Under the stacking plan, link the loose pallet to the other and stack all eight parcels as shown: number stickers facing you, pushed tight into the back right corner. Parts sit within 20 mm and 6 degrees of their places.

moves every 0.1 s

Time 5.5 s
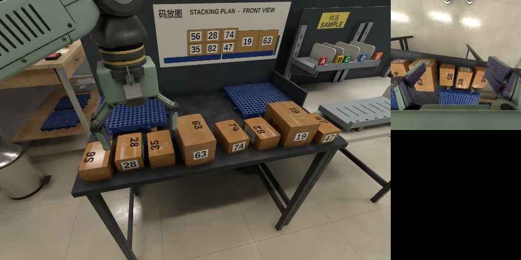C538 R474561324500600500407500464120e420533260 E479538

hold
R500497500
R500490500e500491500
R500482500e500482500
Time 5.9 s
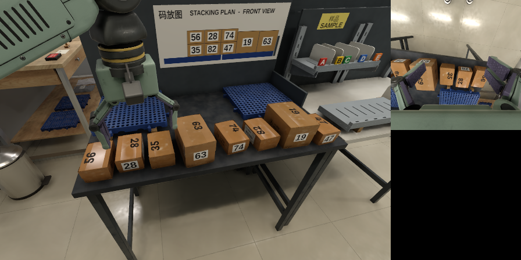C538 R474560324500600500407500464120e420534260 E479538

R500478500e500477500
R500481500e499479500
R500487500e499485500
hold
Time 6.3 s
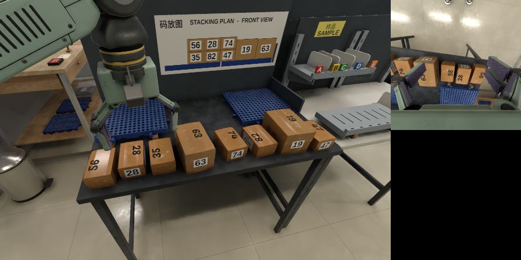C538 R474561324500600500407500464120e420533260 E479538

hold
hold
hold
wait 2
B501497500
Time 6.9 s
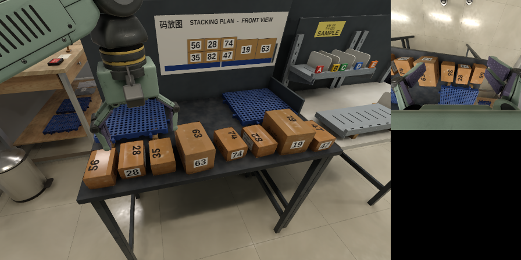C538 R474561324500600500407500464120e420533260 E479538

B502492500
B504487501
B505483501
B506480501
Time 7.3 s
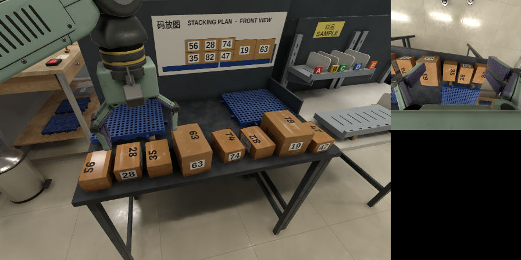C538 R474561324500600500407500464120e420533260 E479538

B507476501
B508472501
B509468501
B510465501
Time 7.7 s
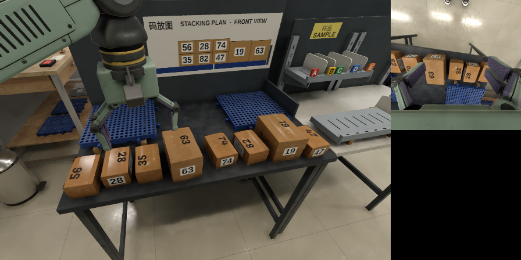C538 R474561324500600500407500464120e420533260 E479538

B510462501
B511460502
B512458502
B513456502
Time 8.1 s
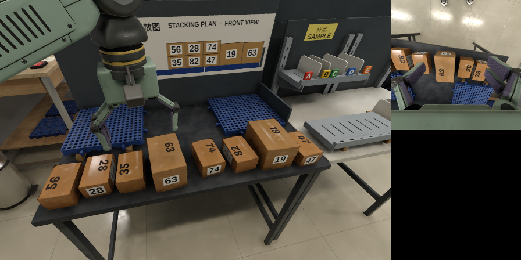C538 R474561324500600500407500464120e420533260 E479538

B513454502
B513454502
B513453502
B513453501
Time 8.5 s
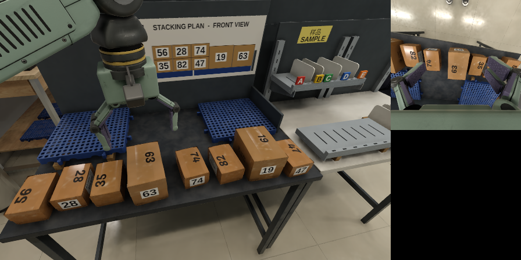C538 R474561324500600500407500464120e420533260 E479538

B513453501
B513454502
B513455502
B513456502
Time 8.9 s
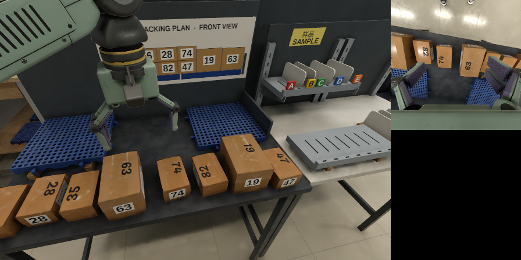C538 R474561324500600500407500464120e420533260 E479538

B512459501
B511461502
B510463502
B509466502
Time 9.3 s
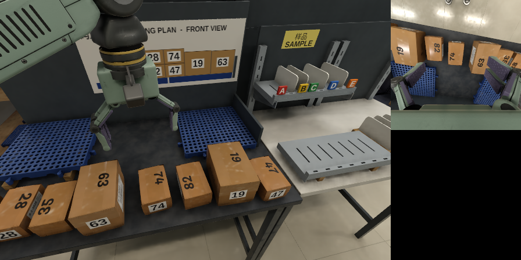C538 R474561324500600500407500464120e421533261 E479538

B508470501
B508474500
B507478500
B505482501
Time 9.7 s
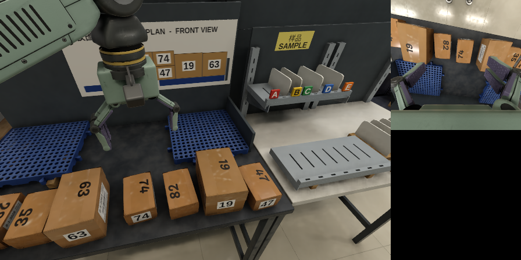C538 R474561324500600500407500464120e420533260 E479538

B504486501
B503490501
B502494500
hold
